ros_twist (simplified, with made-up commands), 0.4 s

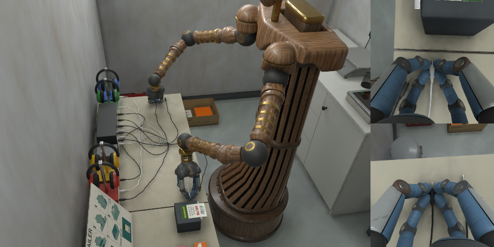R 635 -400 21, -3 -50 -87, -67 65 -35, 14, tips 0 -17 179, 18 0 179, 3 16 178, -17 -2 178. L 530 468 20, -2 49 -87, 68 64 35, 14, tips 0 17 179, 18 0 179, 3 -17 177, -16 3 177. Base. Camera 723 1539 1381, -12 -76 -63, -99 15 1

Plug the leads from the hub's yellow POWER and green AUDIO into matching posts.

right_twist: {linear: {x: 0.001, y: 0.001, z: 0.005}, angular: {x: 0.00, y: 0.00, z: 0.00}}
right_gripper: {position: 0.015}
right_thumb: {thumb_x: 0.000, thumb_y: -0.003, thumb_z: -0.001}
right_index: {index_x: -0.005, index_y: 0.000, index_z: -0.005}
right_middle: {middle_x: 0.000, middle_y: 0.001, middle_z: -0.004}
right_ring: {ring_x: 0.000, ring_y: -0.002, ring_z: -0.005}
left_twist: {linear: {x: 0.001, y: -0.002, z: 0.006}, angular: {x: 0.00, y: 0.00, z: 0.00}}
left_gripper: {position: 0.013}
left_thumb: {thumb_x: 0.000, thumb_y: -0.001, thumb_z: -0.003}
left_index: {index_x: 0.000, index_y: 0.000, index_z: -0.003}
left_middle: {middle_x: 0.000, middle_y: 0.008, middle_z: -0.005}
left_ring: {ring_x: 0.006, ring_y: 0.000, ring_z: -0.004}
cmd_vel: {linear: {x: 0.000, y: 0.000}, angular: {z: 0.000}}
